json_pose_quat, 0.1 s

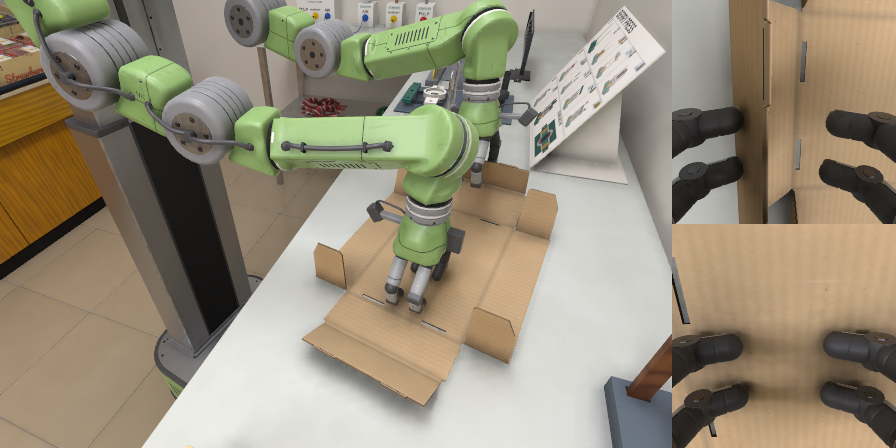R 589 -67 850, 1 0 -100, 1 100 0, 46, tips 18 -31 130, 18 31 130, -18 31 130, -18 -32 130. L 593 178 918, 14 -11 -98, -1 -99 11, 47, tips 18 32 130, 18 -32 130, -18 -34 131, -18 31 130. Base. Camera 715 -486 1319, -43 66 -62, 85 53 -3
{"right": {"position": [0.589, -0.067, 0.850], "rotation": [0.003, 0.005, 1.000, 0.001], "gripper": 0.046, "thumb": [0.018, -0.031, 0.130], "index": [0.018, 0.031, 0.130], "middle": [-0.018, 0.031, 0.130], "ring": [-0.018, -0.032, 0.130]}, "left": {"position": [0.593, 0.178, 0.918], "rotation": [0.053, 0.996, -0.004, 0.070], "gripper": 0.047, "thumb": [0.018, 0.032, 0.130], "index": [0.018, -0.032, 0.130], "middle": [-0.018, -0.034, 0.131], "ring": [-0.018, 0.031, 0.130]}, "base": [0.000, 0.000, 0.000]}

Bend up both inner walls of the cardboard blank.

{"right": {"position": [0.587, -0.068, 0.841], "rotation": [-0.001, 0.005, 1.000, 0.001], "gripper": 0.048, "thumb": [0.019, -0.031, 0.131], "index": [0.018, 0.032, 0.131], "middle": [-0.018, 0.032, 0.132], "ring": [-0.018, -0.032, 0.131]}, "left": {"position": [0.594, 0.149, 0.930], "rotation": [0.054, 0.996, -0.004, 0.068], "gripper": 0.046, "index": [0.018, -0.030, 0.130], "middle": [-0.018, -0.031, 0.130], "ring": [-0.018, 0.032, 0.130]}}
